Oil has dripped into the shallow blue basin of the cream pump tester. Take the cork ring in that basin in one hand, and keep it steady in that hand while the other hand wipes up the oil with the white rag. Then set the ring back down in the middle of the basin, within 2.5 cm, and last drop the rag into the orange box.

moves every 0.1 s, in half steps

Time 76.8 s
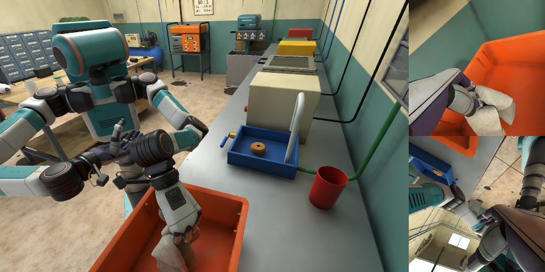C534 R443580374547443567509579561092t514494622i521601620m504601623r487602619l472599600e337590343 L483615306495600497440500580000t516459622i521446621m504451624r487453620l472450606e487602401

hold
hold
hold
hold
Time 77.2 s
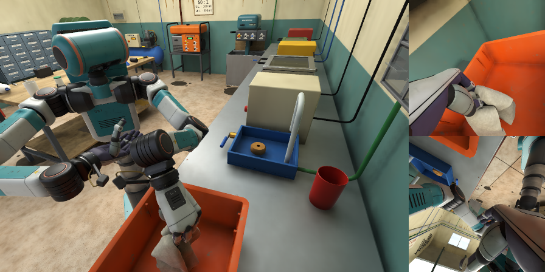C534 R443581374547443567509579561092t514494622i521601620m504601623r487602619l472599600e337590343 L483615306495600497440500580000t516459622i521446621m504451624r487453620l472450606e487602401

hold
Lt506463475i498521490m501510494r499496501l499496501
Lt502488492i499500499m500492499r499480503l498486502
L499498502t500516499i500484502m500476500r499471501l500474501
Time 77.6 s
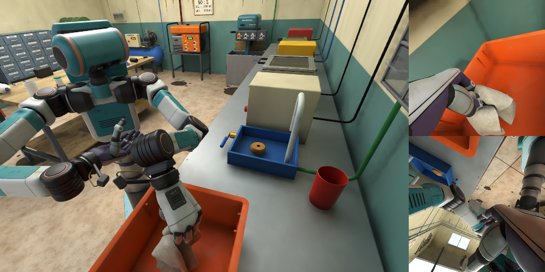C534 R443580374547443568509579561092t514494622i521601620m504601623r487602619l472599600e337590343 L483614307495600497440500580000t516457621i521444621m504447623r486441622l470441608e487602401

Lt499525500i501479502m499474500r501478499l501477500
Lt499531501i500477501m500482499l501486499
Lt499516501i499488500m500490499r501495498l501493499
L498498499t500504500i499496500m500496500
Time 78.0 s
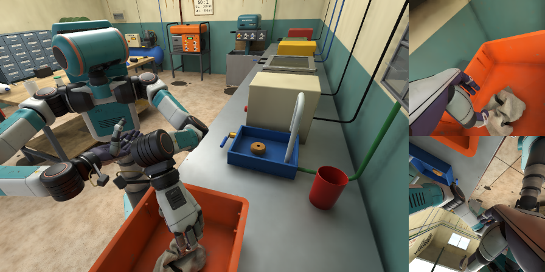C534 R443581374547443567509579561092t514494622i521601620m504601623r487602619l472599600e337590343 L483615306495600497440500580047t515485622i521421623m504423623r487424620l472422607e487602401

Li500501500m500498500l501498500
hold
Lt500502500i500498500m500498500r500497500l500498499
L504488507t500506500i500494500m500494500r500494500l500494499
